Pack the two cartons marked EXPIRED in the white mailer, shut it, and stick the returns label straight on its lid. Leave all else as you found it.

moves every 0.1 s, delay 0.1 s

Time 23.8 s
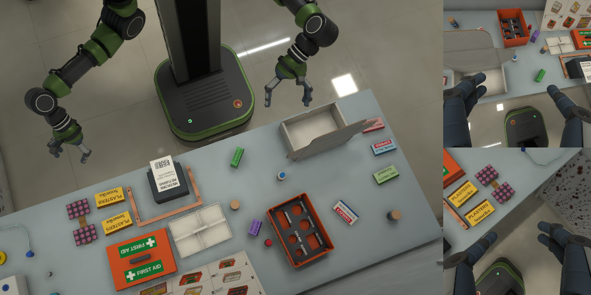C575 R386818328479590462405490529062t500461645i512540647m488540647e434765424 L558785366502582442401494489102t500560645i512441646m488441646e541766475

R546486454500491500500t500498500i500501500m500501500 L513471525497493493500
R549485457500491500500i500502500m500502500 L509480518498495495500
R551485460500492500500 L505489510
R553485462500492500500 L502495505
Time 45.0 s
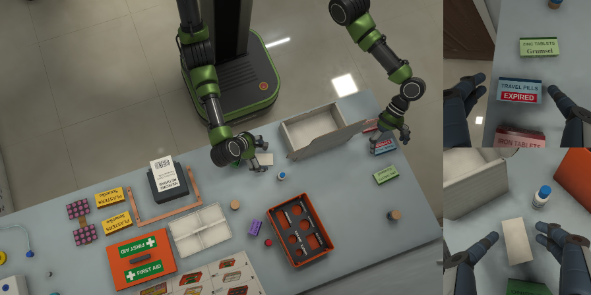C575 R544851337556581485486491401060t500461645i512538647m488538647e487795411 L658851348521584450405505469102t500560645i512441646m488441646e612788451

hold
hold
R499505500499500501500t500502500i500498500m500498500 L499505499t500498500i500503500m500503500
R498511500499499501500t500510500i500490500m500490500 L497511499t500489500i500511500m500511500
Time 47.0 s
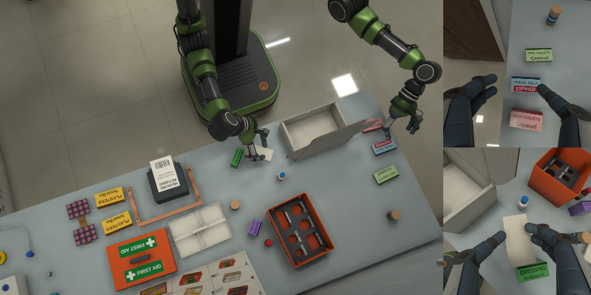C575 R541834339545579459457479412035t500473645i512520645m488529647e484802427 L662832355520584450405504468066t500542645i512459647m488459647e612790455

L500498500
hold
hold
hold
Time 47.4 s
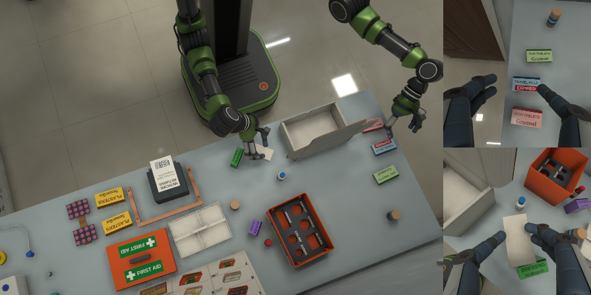C575 R541833339543579457455478414035t500473645i512520645m488529647e484803429 L663831355520585451405504468066t500542645i512459647m488459646e613790455

R501511499503492499500 Lt500506500i500494500m500494500
R502525495506484499500 Lt500514500i500486500m500486500
R503535492508479498500 Lt500517500i500483500m500483500
R503537492508479498500 Lt500512500m500488500
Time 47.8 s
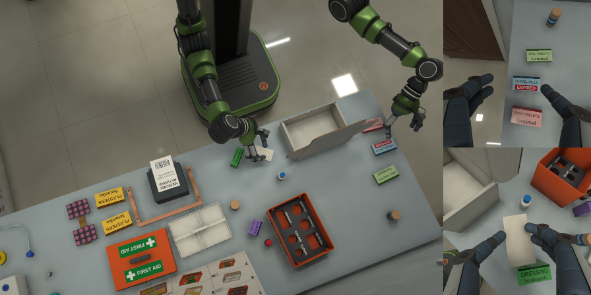C575 R542839339549580466465482408035t500473645i512520645m488529647e484802426 L662831355520585451405504468084t500551646i512450647m488450647e613790455

R503533496506483498500
R502527499504488499500
R501522501503492500500
R501518501502495501500 L499500501
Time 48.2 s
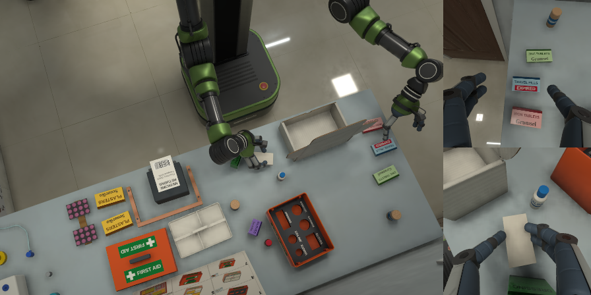C575 R543850337556581482484490402035t500473645i512520645m488529647e487796414 L662831355520585451405504468101t500560646i512441647m488441647e613790455

R501513500502497500500 L495511496501499500500
R501509500501498500500 L490524490502499500500
L487535486503498500500
L487538486
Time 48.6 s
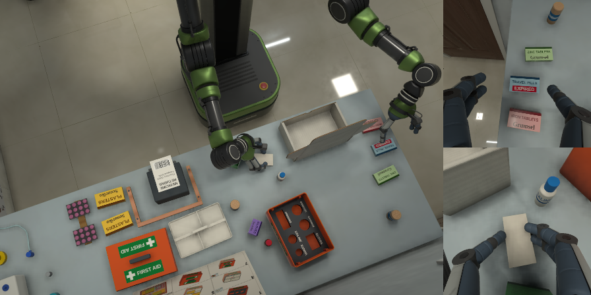C575 R544855337557581486488492401034t500473645i512520645m488529647e488794410 L661836353520585452406504467102t500560646i512441647m488441647e612790454

L490535488502499500500
L494531491501499500500
L498522494
L499515497
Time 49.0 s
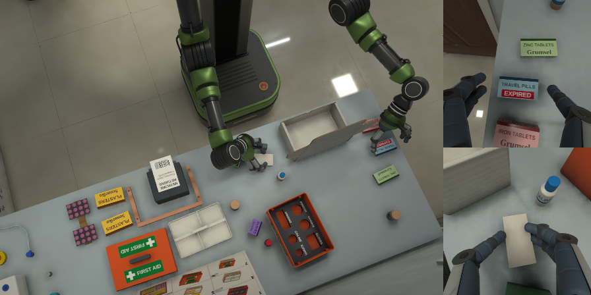C575 R544855337556581486488492401034t500473645i512520645m488529647e488794410 L658849348521587455406505465102t500560646i512441647m488441647e612788450

L499507499
hold
hold
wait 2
R499500500498500501500t500506499m500492499 L500504502
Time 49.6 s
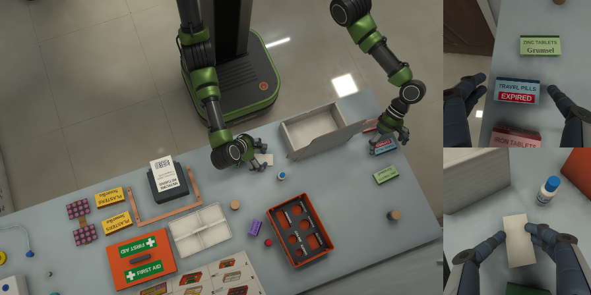C575 R544855337556581486488492401034t500473645i512520645m488529647e488794410 L658852347521586454406505465102t500560646i512441647m488441647e613787448

R499500500497499501500t500502500m500497500 L499509502500501500500
R499501500t500499500i500501500m500501500 L499511502
R499503500498500500500t500498500i500502500m500502500 L499510501
R499505501t500497500i500504500m500503500 L500507501
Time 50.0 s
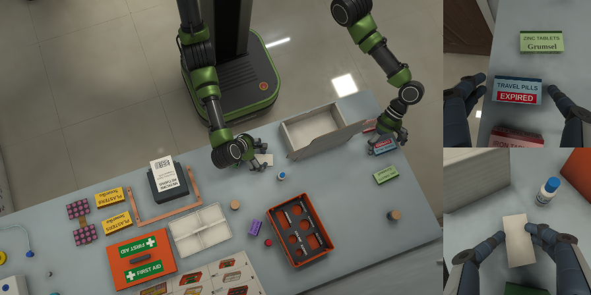C575 R544855337556581485489489401037t500472646i512521645m488531647e488794410 L658855348521586454406505466102t500560646i512441647m488441647e613786448

R499505501t500496500i500505500m500504500 L499506501
R500504501t500492500i500512501m500507500 L499504501
Rt500491500i500514501m500503499
Rt500490500i500510501
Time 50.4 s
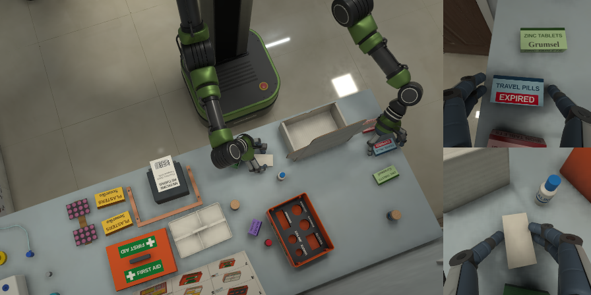C575 R544856336556581484489489401046t500469645i512529646m488536647e488794410 L658857348521586454406504466102t500560646i512441647m488441647e614785447

R499504502t500489501i500504501m500499500
Rt500489501 L499502501
Rt500489501
hold
Rt500499502i500496500m500496500 Lt500496500i500504500m500504500
R500502504501500501500t500510502i500488500m500488500 L499500501t500488500i500512500m500512500
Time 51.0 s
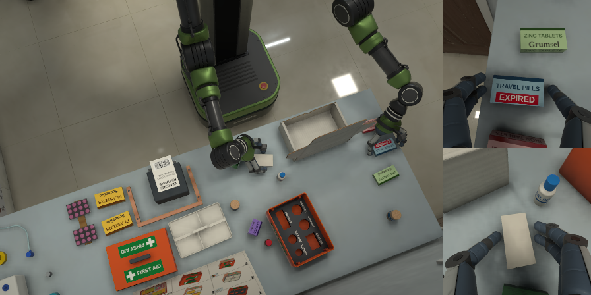C575 R544856336556581484488489401053t500465644i512536647m488536647e488794410 L658857348520586454406504466102t500560646i512441647m488441647e614785447

R500501504502500500500t500505501i500495500m500495500 L499499501
R500500502t500504499i500496499m500497499 Lt500488500i500512500m500499500
Rt500507498i500495499m500494499 L497499500t500499500i500499500m500502500
Rt500509498i500494499m500492499 Lt500498500i500500501m500505500
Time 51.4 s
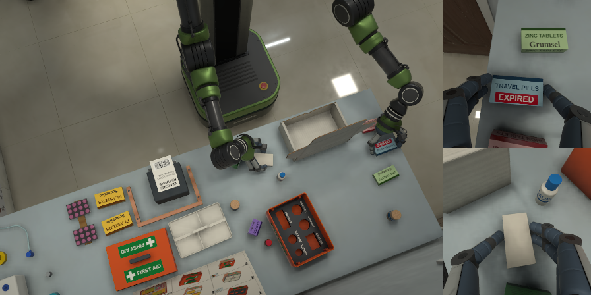C575 R544856337556581486488491401042t500470646i512528647m488530646e488794410 L658857348520586454406504466085t500551645i512452647m488443646e614785447

Ri500495499 Lt500495501i500503500m500509501
Rt500508499i500496499m500491499 Lt500494500i500505500
Ri500496499m500489498
Lt500492500i500508500m500510501
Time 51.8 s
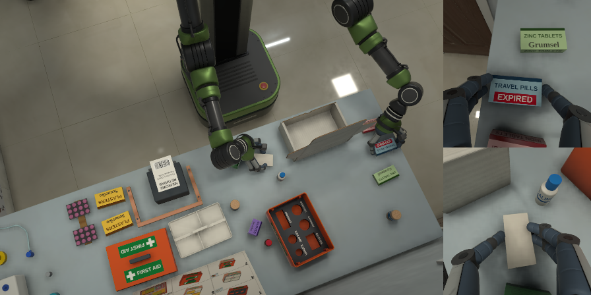C575 R544856337556581486488490401037t500473645i512524646m488530647e488794410 L658856348521586454406505466081t500548646i512452647m488445647e614785448

Rt500506498m500490498 Lt500492500i500509500m500510500
Rt500507498m500489498 Lt500492500m500510500
R499498501 L500498502t500492500m500511500
R498487501499503501500 L501487504
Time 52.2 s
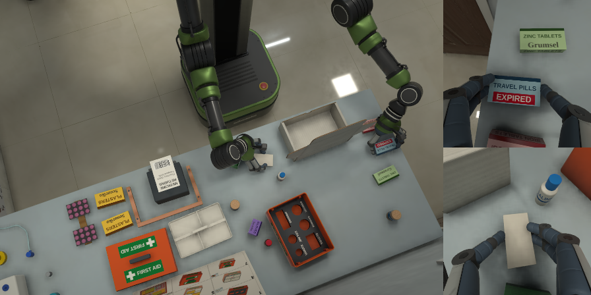C575 R544856337556581485488490401037t500473645i512524646m488529647e488794410 L658856348521586454406505466076t500545646i512455647m488448647e613786448

R497474501497508501500t500506499i500497499m500491498 L504473506m500510500
R495460502493514501500t500505499i500498499 L507460509t500491499
R493452505491519500500 L508454514
R494450511491524501500 L508450522
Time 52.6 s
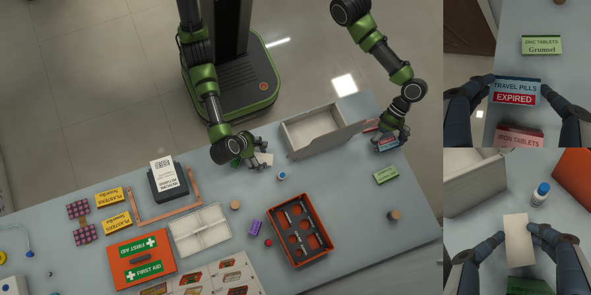C575 R543849337554581478481487403037t500472645i512524646m488529647e486797415 L659849349521586454406505466076t500546646i512456647m488449647e613788450

R498453516492528501500t500507498i500497499 L506449528499500501500
R506460525495531502500t500508498m500491498 L493458536498500503500
R513466533499532501500i500496499m500490498 L479468543497500504500
R518468542503532499500t500506499i500497500m500491499 L465477546497500504500
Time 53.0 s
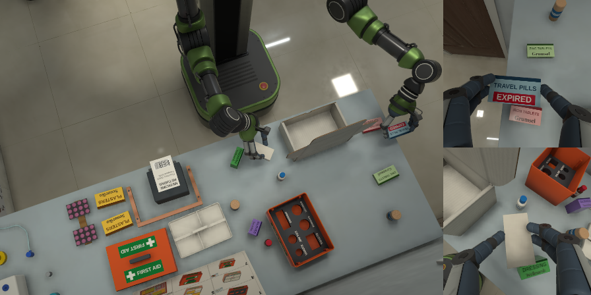C575 R542833341541579455451477416037t500472645i512524646m488529647e484803431 L661832358520586453406503466076t500545645i512456647m488449647e611792457

R519469547505530496500t500505499i500498500m500492499 L458480544498501504500
R517471547506527493500 L451484538501503503500
R513474543506523491500 L446487531503504502500
R509480533505517492500 L441491521507506499500
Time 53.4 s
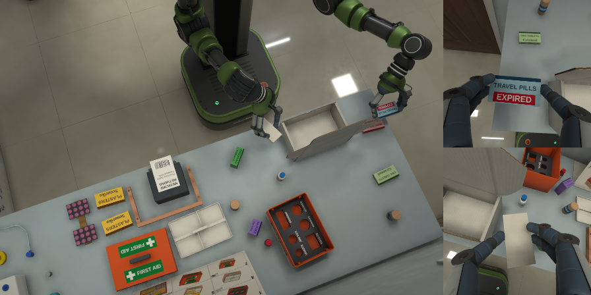C575 R548821356524581446423482439037t500472645i512524646m488529647e482806445 L647824374515586451406498467076t500545645i512456647m488449647e601801470

R505487522504510494500 L437496512510506498500
R502493511502505497500 L435500502510505497500
L436505494508502496500
L437508486503498496500
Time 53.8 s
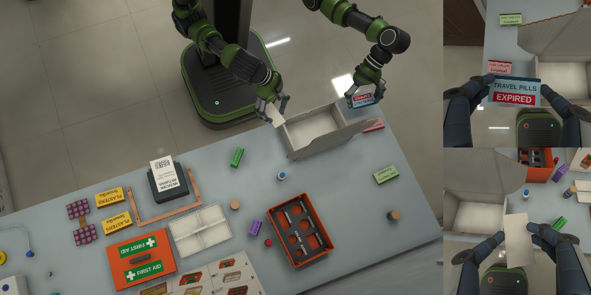C575 R551816365522582446413491452037t500472645i512524646m488529647e480807450 L626822379515590459404503473076t500545645i512456647m488449647e592804475

L440510482499495497500
L445510481495493499500
L453509482492492500500
L465507487492494500500
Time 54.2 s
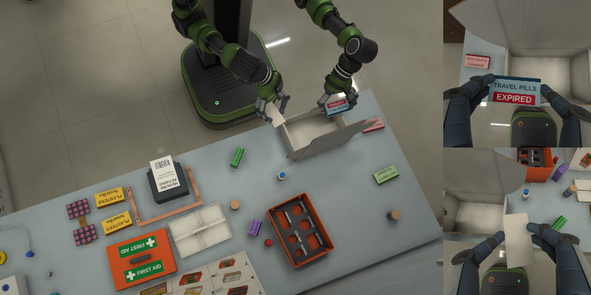C575 R551816365521582446413491452037t500472645i512524646m488529647e480807450 L605826373520590461405508469076t500545645i512456647m488449647e584805477

L477505492494496500500
L488502497
hold
hold
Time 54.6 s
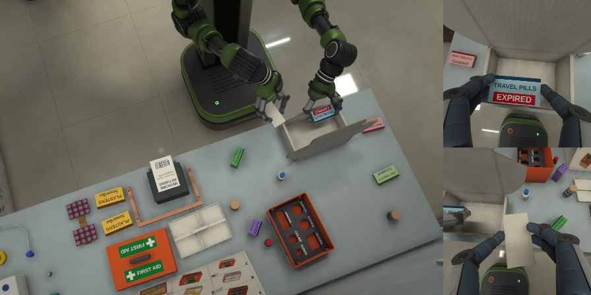C575 R551816365522582446413491452037t500472645i512524646m488529647e480807450 L595828369523587456408505462076t500545645i512456647m488449647e581806481

hold
L504509491
L508520482499501500500
L510528478
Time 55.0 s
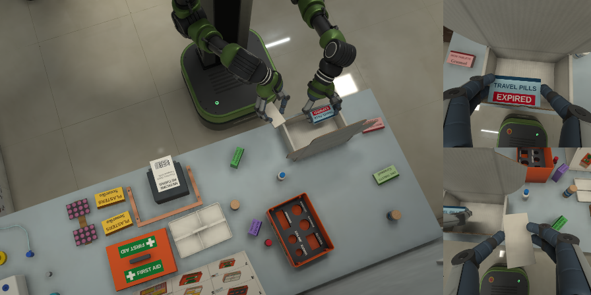C575 R551816365522582446413491452037t500472645i512524646m488529647e480807450 L595829369523587456408505462076t500545645i512456647m488449647e581806481

L508530481499502501500
L505531488
L503530494
L502530498
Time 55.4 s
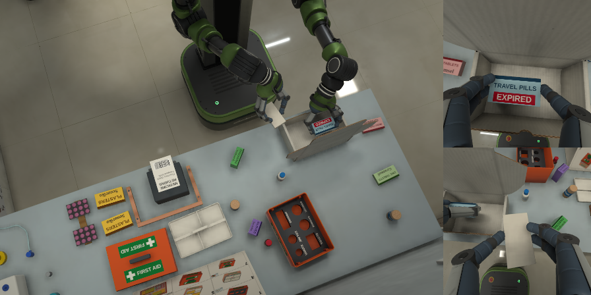C575 R551816365522582447413491452037t500472645i512524646m488529647e480807450 L598839361521587455407504464076t500545645i512456647m488449647e583805476

L501530499
L500528499
L500524499
L500517499
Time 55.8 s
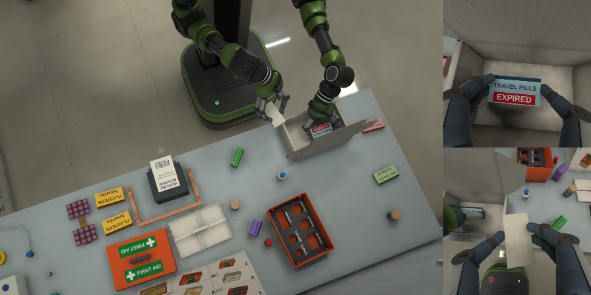C575 R551816365522582446413491452037t500472645i512524646m488529647e480807450 L598850360521586454407504464076t500545645i512456647m488449647e583805476

L500510500
L500505501
L500501501
hold
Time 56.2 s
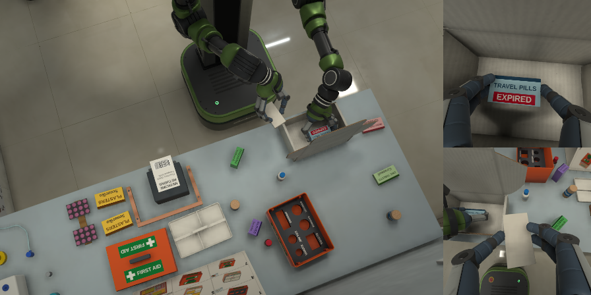C575 R551816365522582446413491452037t500472645i512524646m488529647e480807450 L598855360521586454407504464076t500545645i512456647m488449647e583805476

hold
Lt500496500i500503500m500505500
Lt500499500i500500501m500500501
Lt500501500i500498500m500498500
Lt500503500i500497500m500498500
